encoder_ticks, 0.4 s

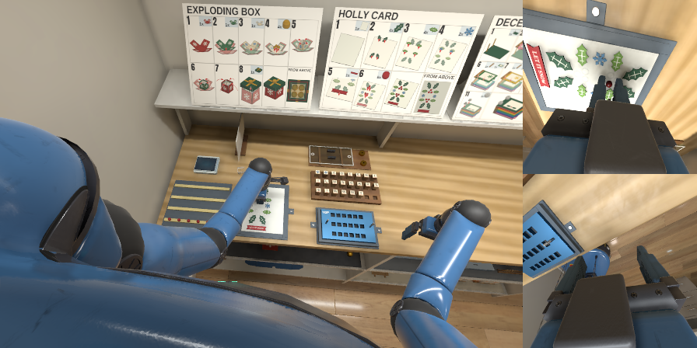R joints 19 18 79 0 -97 -19, 521 -367 117, 0 0 -100, 0 -100 0, 94. L joints -2 12 70 0 -82 109, 501 202 21, 0 0 -100, 95 30 0, 18. Torso joints 814. Base. Head 23 58. Camera 94 27 919, 49 21 -85, 39 -92 0
2264,2252,2948,2048,944,1832,94,2027,2185,2845,2048,1114,3292,18,814,0,0,2048,2308,2707

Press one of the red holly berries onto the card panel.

2264,2252,2949,2048,944,1832,94,2026,2180,2864,2048,1099,3293,17,814,0,0,2048,2307,2707
